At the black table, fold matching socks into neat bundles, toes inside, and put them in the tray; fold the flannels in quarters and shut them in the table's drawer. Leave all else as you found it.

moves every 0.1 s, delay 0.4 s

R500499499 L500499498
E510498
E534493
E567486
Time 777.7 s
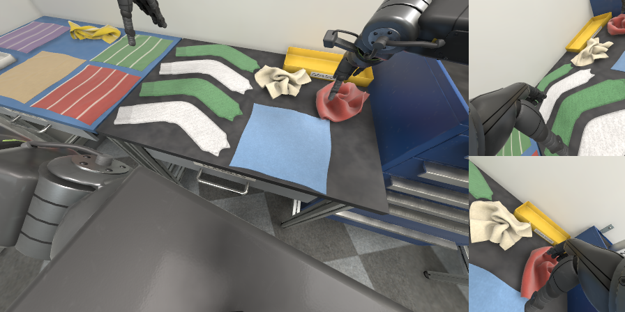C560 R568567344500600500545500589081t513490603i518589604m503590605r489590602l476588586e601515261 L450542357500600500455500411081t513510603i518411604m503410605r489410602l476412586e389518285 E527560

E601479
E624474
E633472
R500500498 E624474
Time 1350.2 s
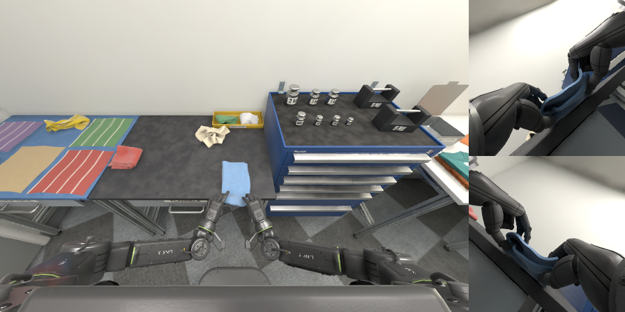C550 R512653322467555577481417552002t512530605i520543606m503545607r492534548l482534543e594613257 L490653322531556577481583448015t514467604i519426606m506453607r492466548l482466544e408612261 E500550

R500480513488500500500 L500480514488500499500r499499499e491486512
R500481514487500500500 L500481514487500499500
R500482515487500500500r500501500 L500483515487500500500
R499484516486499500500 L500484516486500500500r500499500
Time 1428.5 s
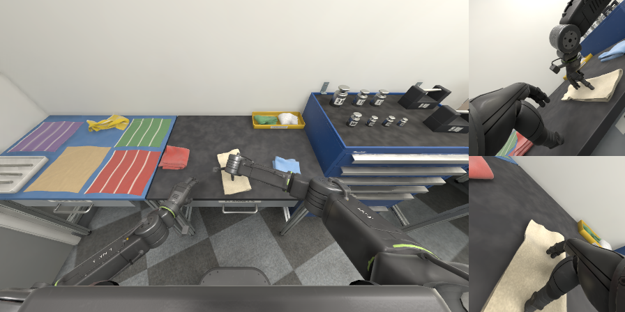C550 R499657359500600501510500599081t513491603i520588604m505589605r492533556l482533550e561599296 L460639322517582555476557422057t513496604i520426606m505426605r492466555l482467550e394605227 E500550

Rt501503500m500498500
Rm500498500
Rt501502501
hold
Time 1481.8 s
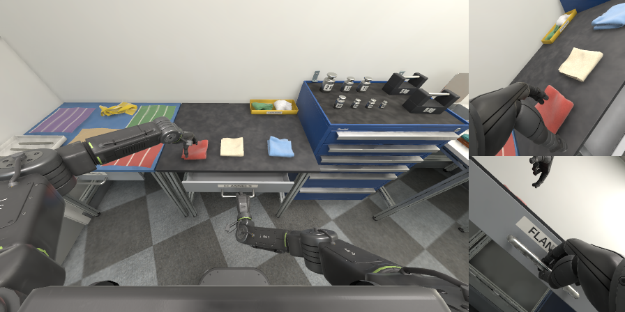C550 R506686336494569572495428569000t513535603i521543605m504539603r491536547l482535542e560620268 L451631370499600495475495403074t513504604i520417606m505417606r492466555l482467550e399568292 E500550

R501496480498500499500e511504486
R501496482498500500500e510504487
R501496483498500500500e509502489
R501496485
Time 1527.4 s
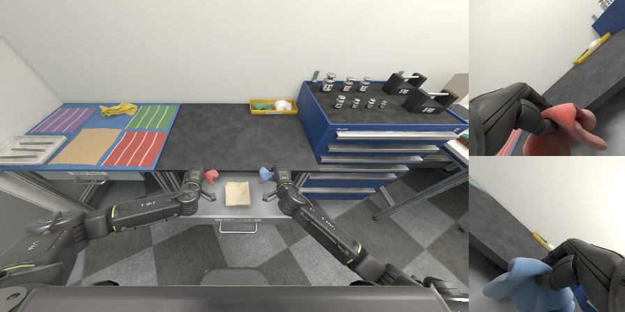C550 R544644347501584554501446584006t513526606i521544606m507544606r491536547l482535542e593616246 L465644347500584554501554416005t512476606i522459605m504457606r491464547l482465543e399598272 E500550

hold
hold
hold
R500498496 L500501499
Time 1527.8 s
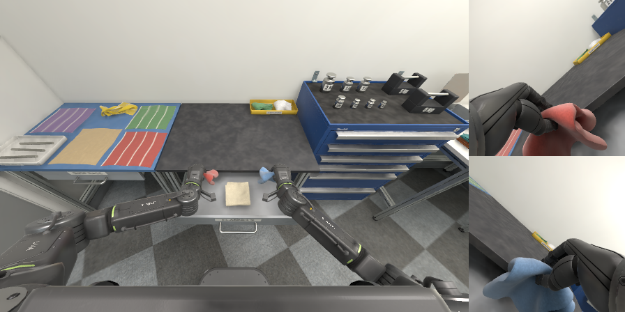C550 R544644347501584554501446584006t513526606i521544606m507544606r491536547l482535542e593616246 L465644347500584554501554416005t512476606i522459605m504457606r491464547l482465543e399598272 E500550

R500497492 L500503498
R501497487e506497493 L500505498
R501499484e506497490 L500507497
R500502484e505497489 L500508498
R500505485e502499489 L500509498
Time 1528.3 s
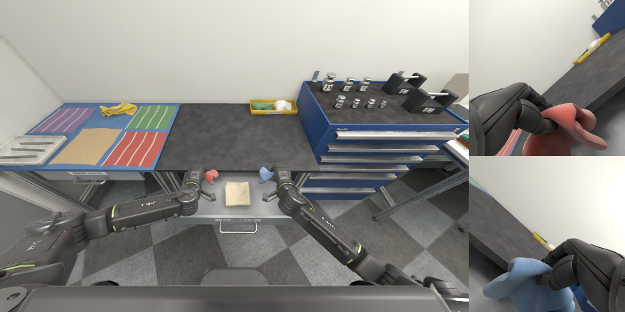C550 R544644347501584554501446584006t513526606i521544606m507544606r491536547l482535542e593616246 L465644347500584554501554416005t512476606i522459605m504457606r491464547l482465543e400598272 E500550

R500509490e499501491 L500509500
R500511493e498502494 L500509501
R500509497
R500505498
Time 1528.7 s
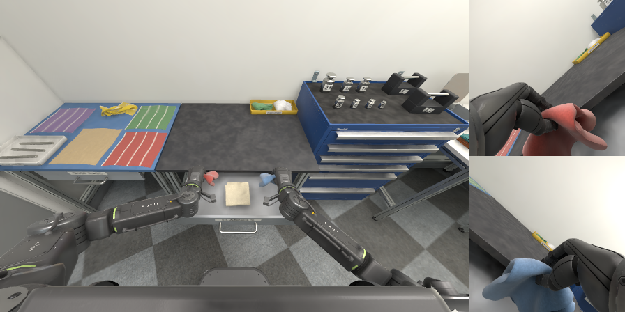C550 R544644342501584554501446584006t513526606i521544606m507544606r491536547l482535542e595616242 L465647347500584554501554416005t512476606i522459605m504457606r491464547l482465543e400600272 E500550

hold
hold
hold
hold
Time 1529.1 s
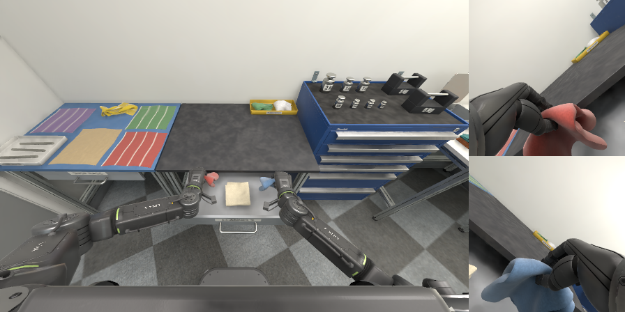C550 R544647340501584554501446584006t513526606i521544606m507544606r491536547l482535542e594616241 L465650347500584554501554416005t512476606i522459605m504457606r491464547l482465543e401600272 E500550

hold
R499499500
hold
hold
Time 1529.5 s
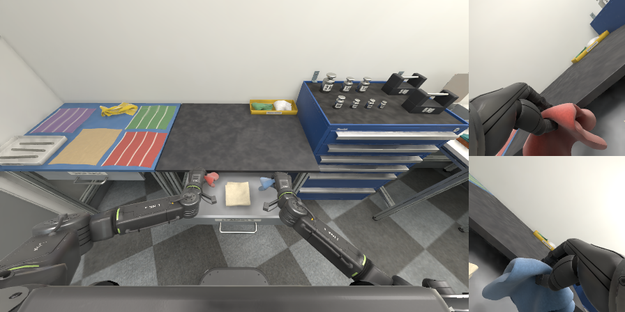C550 R544648340501584554501446584006t513526606i521544606m507544606r491536547l482535542e594616241 L465650347500584554501554416005t512476606i522459605m504457606r491464547l482465543e401600272 E500550

hold
hold
hold
hold
hold
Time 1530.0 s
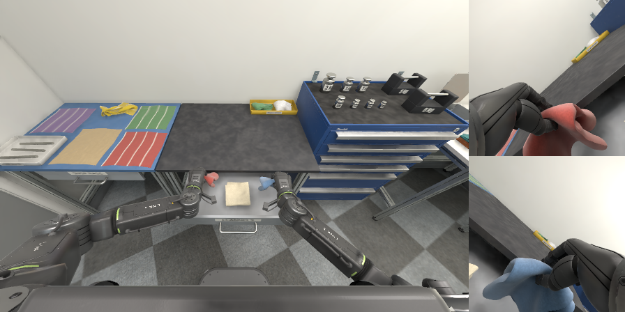C550 R544648340501584554501446584006t513526606i521544606m507544606r491536547l482535542e594616241 L465650347500584554501554416005t512476606i522459605m504457606r491464547l482465543e401600272 E500550

R500503503 L500502501
R500508508 L500504503
R500512516 L500507507
R500513521 L500508509
R500512525 L501508511
R500511526 L500508512
R500511525 L500509512
R500512521 L500510511
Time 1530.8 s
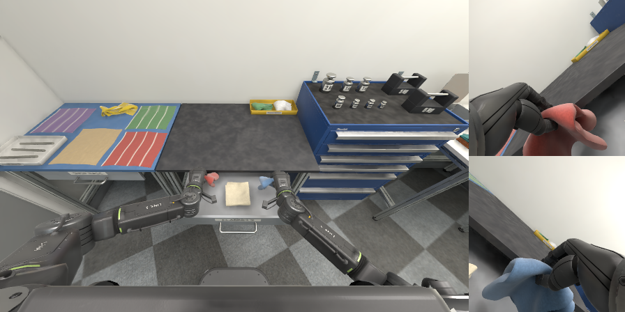C550 R544651345501584554501446584006t513526606i521544606m507544606r491536547l482535542e592617244 L465652349500584554501554416005t512476606i522459605m504457606r491464547l482465543e402601272 E500550

R500512516 L500512509
R500513509 L500513507
R500514504 L500515502
R500516498e494503500 L501516498
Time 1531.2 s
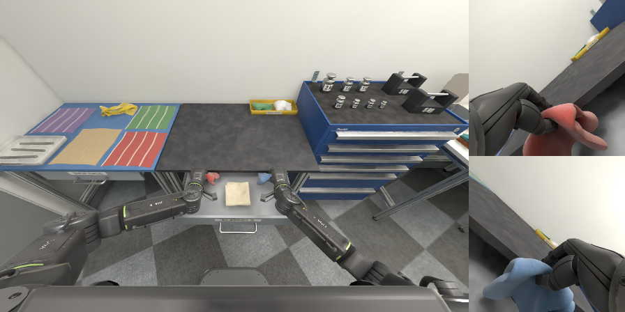C550 R544655353501584554501446584006t513526606i521544606m507544606r491536547l482535542e587619249 L465655353500584554501554416005t512476606i522459605m504457606r491464547l482465543e405602274 E500550

R500517493498500500500 L500516493498500500500
R500516490497500500500 L500515490496500500500
R500514487495500500500 L500514487495500500500e500501499
R500513485494500500500 L500514485494500500500
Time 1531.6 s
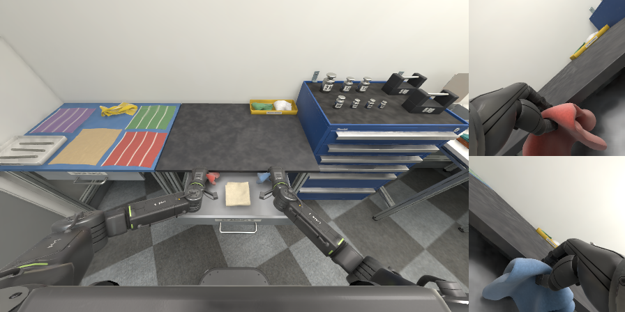C550 R544660355501584554501446584006t513526606i521544606m507544606r491536547l482535542e584620250 L465660355500584554501554416005t512476606i522459605m504457606r491464547l482465543e407604274 E500550

R500513483493500500500 L500513483493500500500
R500514481492500501500 L500514481492500500500
R500515480491500501500 L500515480491500500500
R500516480490500500500 L500516480491500500500
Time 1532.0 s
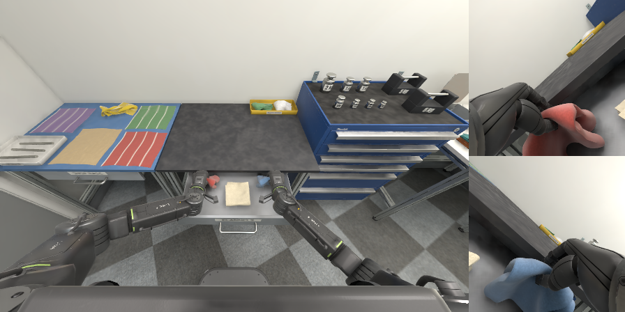C550 R544665352501587549501451587006t513526606i521544606m507544606r491536547l482535542e585620249 L465665351500587549501549413005t512476606i522459605m504457606r491464547l482465543e408605273 E500550

R500517481490500500500 L500517482491500500500
R500518483491500500500 L500518483491500500500
R500518485492500500500 L500519485491500500500
R501518486493500500500 L500518486492500500500
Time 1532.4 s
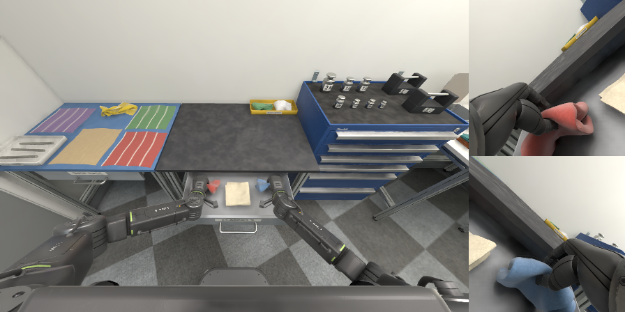C550 R544671345500591541501459591006t513525606i521544606m507544606r491536547l482535542e586620247 L465671345500591541501541409005t512476606i522459605m504458606r491464547l482465543e407606272 E500550

R501517488493500500500 L500517488493500500500e503501501
R501515489493500500500 L500514489494500500500
R500512492494500500500 L500511492495500500500
R500509494 L500509494496500500500
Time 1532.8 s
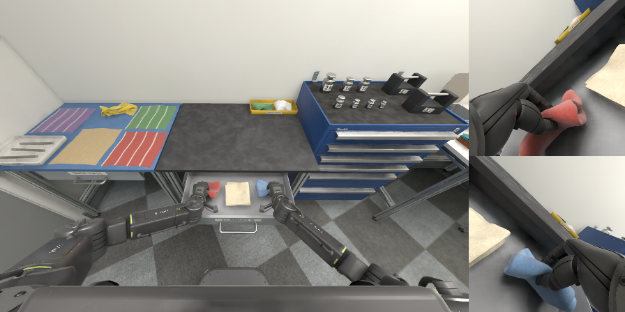C550 R544676341500594533501467594006t513525606i521544606m507544606r491536547l482535542e587620246 L465676340500594533501533406005t512476606i522459605m504458606r491464547l482465543e407607270 E500550

R500505496498500500500
hold
R500500498499500500500 L500500498
R500500499
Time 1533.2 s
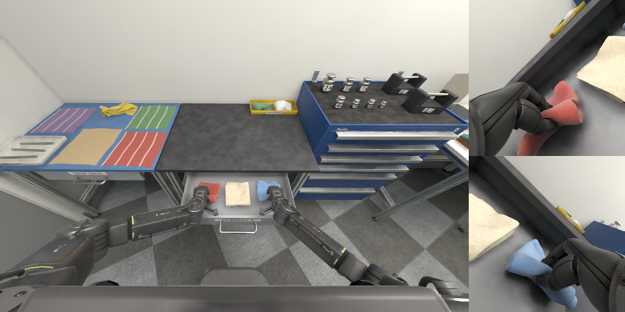C550 R544681338500596527501473596006t513525606i521544606m507543606r491536547l482535542e587620247 L465681337500596527501527404005t512476606i522459605m504458606r491464547l482465543e408607270 E500550

hold
hold
R500499499499500500500t501518494i498495498m497494497r500500501l500500501 L500499499499500500500t502480494i497505498m501505497r500500501
Rt500503498i500509501m499508500r501498502 L500499499498500500500t501496499i501491502m502489501r500500503l500500501
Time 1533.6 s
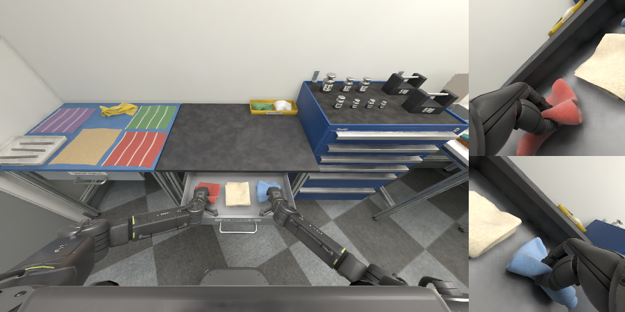C550 R544682337500597526501474597006t513525606i521544606m507543606r491536547l482535542e587620247 L465682337500597526501526403005t512476606i522459605m504458606r491464547l482465543e408607270 E500550

R500499498498500500500t499485499i500525501m499525500r500499505l501499504 L500499499497500500500t501514499i500473502m502475501r500502507l501501504
R500499498497500500500t500478499i501528500m500527500r500499507l501498506 L500499498497500500500t501520499i500467501m501473500r500501505l501502506
R500499498497500500500t500476499i499523498m499524498 L500499498497500500500t501523498i497472497m500476498
R500499498496500500500t500487499m499513498 L500499497496500500500t500512499i497486497m500487498r500500502l500501503
R499499497496500500500t500496500m500505499r500500502e505496507 L500499497496500500500t500504499
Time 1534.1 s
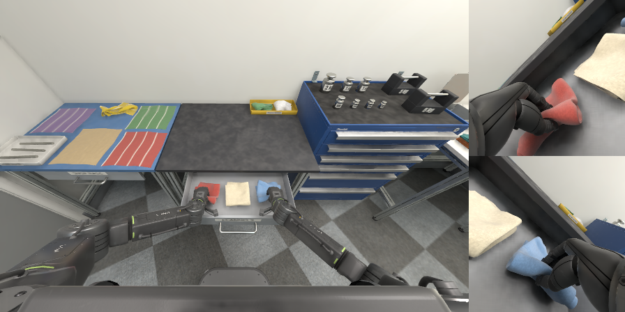C550 R544682337500597525501475597016t513524605i521553607m506552606r492534549l482535544e587619247 L465682337500597524501524403016t512478606i522451607m505448607r491465550l482466544e408607271 E500550

R499498497496500500500l500500501 L500499497496500500500i500499500m500498500l500500501
R500498497496500500500t500501500 L500499497496500500500r500500501
R500498497495500500500 L500498497496500500500
R500498497495500500500 L500498497495500500500
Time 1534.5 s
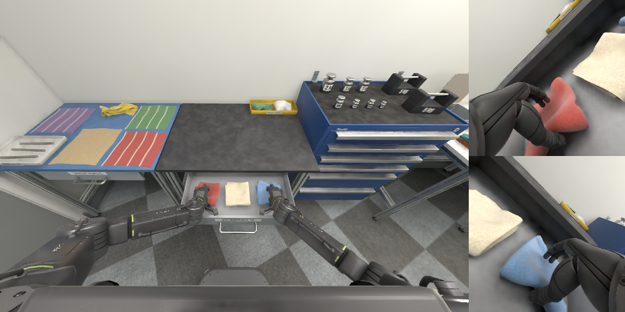C550 R544682336500598520501480598061t513502604i520575605m505576605r491534555l482533549e588619248 L465682336500598520501520402061t513498604i519424605m506425605r491466554l482467549e408606271 E500550

R500498496495500500500 L500498497495500500500
R500498496496500500500 L500498497495500500500
R500497496496500501500 L500497496496500500500
R500497496496500501500 L500496496496501500500
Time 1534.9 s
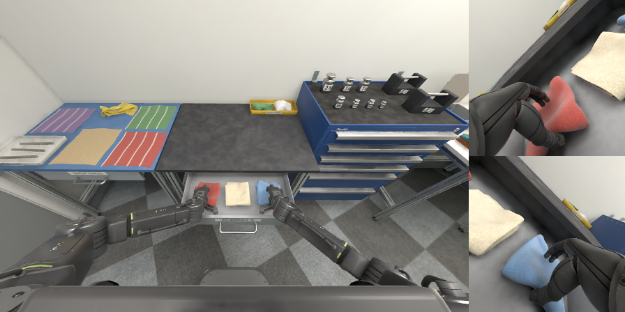C550 R544681335500599516501484599060t513503604i520576605m506575605r491534555l482533550e589618250 L465681335500599516501516401061t513497604i520424605m506424605r491466555l482467550e407605272 E500550

R500496497496500500500 L500496496496500500500
R500496497496500500500 L500496496496500500500
R500496497496500500500 L500496497497500500500
R500496496 L500496497497500500500
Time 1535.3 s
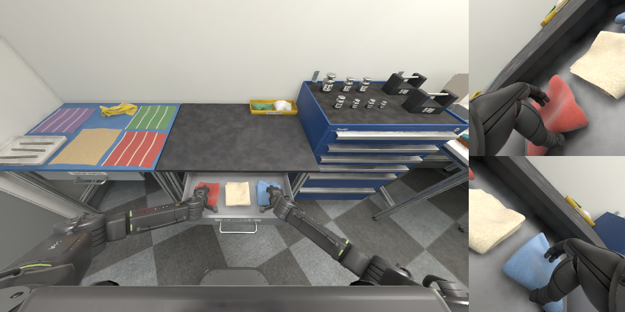C550 R544681334500599510501490599060t513503604i520576605m506575605r491534555l482533550e590617251 L465681334500599510501510401060t513497604i520424605m506424605r491466555l482467550e407604273 E500550

R500497497497500500500 L500497497
R500498497 L500498498498500500500
hold
R500499499
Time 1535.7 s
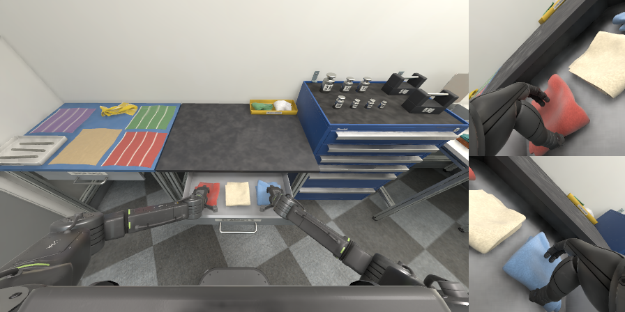C550 R544679333500600506501494600060t513503604i520576605m506575605r491534555l482533550e591616252 L465680333500600506501506400060t513497604i520424605m506424605r491466555l482467550e406603273 E500550

hold
hold
R500493499t500506500i500493500m500494500 L499491499
R500486499501500500500t500512500i500488500m500489500 L499484498
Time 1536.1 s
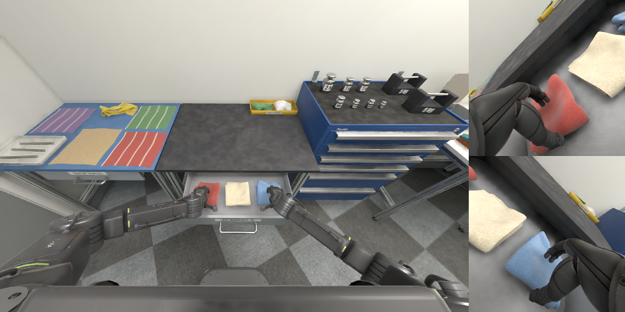C550 R544679333500600505502495600060t513503604i520576605m506575605r491534555l482533550e592616252 L465679332500600505501505400060t513497604i520424605m506424605r491466555l482467550e406603274 E500550

R500478498t500504500i500497500m500499500 L499475498e490488504
R500474497t500509500i499496500m500497500r500500499l500500499 L498472498
R500472497502499500500t500502500i500496500m500497500r500499500l501500500 L497468499
R499470496503499500500t500504500 L495466499501501500500
R498467492505499500500t500502500m500495500r500500501l500500501 L490463498501502500500
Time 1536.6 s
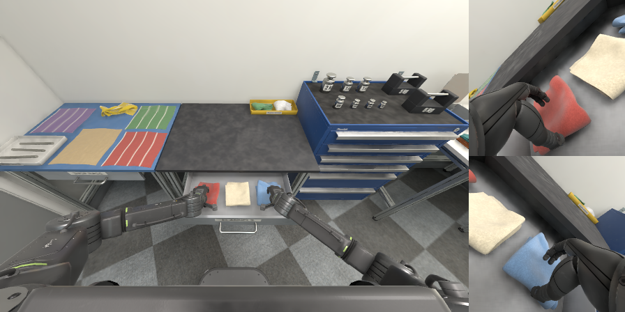C550 R544676333500600505502495600044t513511604i520567605m506568605r491534555l482533550e593615252 L465675332500600505501505400060t513497604i520424605m506424605r491466555l482467550e404601274 E500550

R497464488506499500500t500505500i500499500m500498500r500501500 L485461498502503500500
R495465483507499500500t500501500m500498500e512493490 L479462497502504500500
R493468481508499500500t500504500i500497500m500498500r500500499e511495489 L476465498503504500500
R490476478508499500500t500499500i500500501m500499500r500499500 L473470497503504500500
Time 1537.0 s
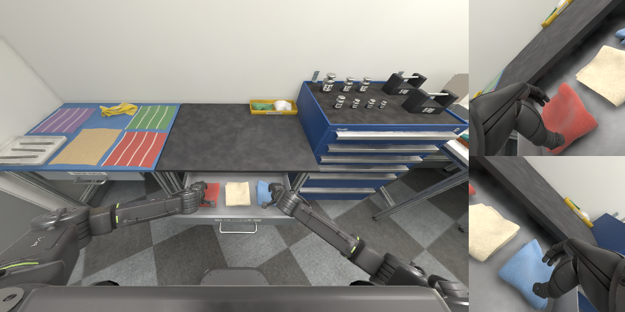C550 R543666332500600508501492600037t513514604i520563605m506565605r492533556l482533550e596613251 L464665332500600506500506400060t513497604i520424605m506424605r491466555l482467550e399596274 E500550

R488484476508498500500 L471475496503505500500
R486490474507498500500t500498500i500501500 L468480496502505500500e475472483
R484493473507498500500 L467483495502505500500e476472481
R483495473507498500500 L467486495502504500500e479473481
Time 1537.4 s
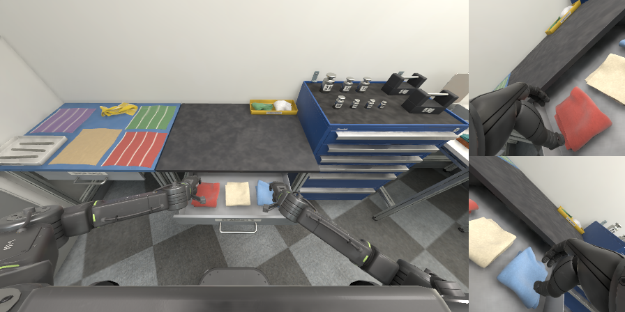C550 R542656327500599517500483599032t513518605i520562605m506563605r492534555l482533550e600611247 L456653332501600509496509400060t513497604i520424605m506424605r491466555l482467550e390588271 E500550

R483497473507499500500 L467489495502503500500
R484498475506499501500 L469492495502503500500
R485499477505499501500 L473495495502503500500
R490499484 L482497496
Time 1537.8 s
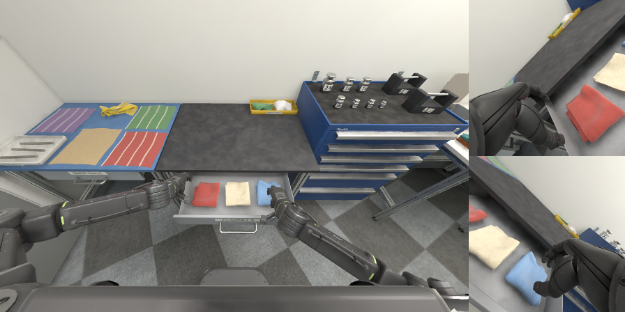C550 R537653319500597525497475597034t513516605i520563605m506563605r492533555l482533550e600612241 L446647330501599511490511401060t513497604i520424605m506424605r491466555l482467550e383580265 E500550

hold
L497499499
hold
hold
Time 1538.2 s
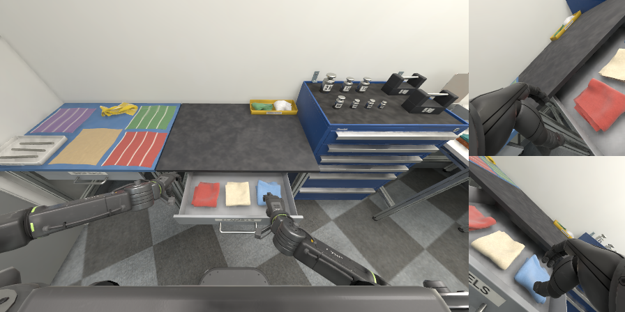C550 R532652311499595531497469595034t513516605i520563605m506563605r492533555l482533550e598614235 L437645329502599514487514402060t513497604i520424605m506424605r491466555l482467550e378574259 E500550

hold
hold
R500500499
hold
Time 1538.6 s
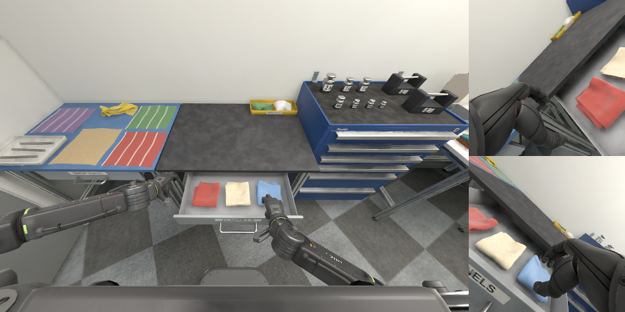C550 R531652311498595531496469595034t513516605i520563605m506563605r492533555l482533550e598614234 L436645329502599514487514402060t513497604i520424605m506424605r491466555l482467550e378573258 E500550

R501501499
R501500499
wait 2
R494500493502500500500
R488502487503499500500
R482504481504499500500
R479506478505499500500
R477508477505500500500
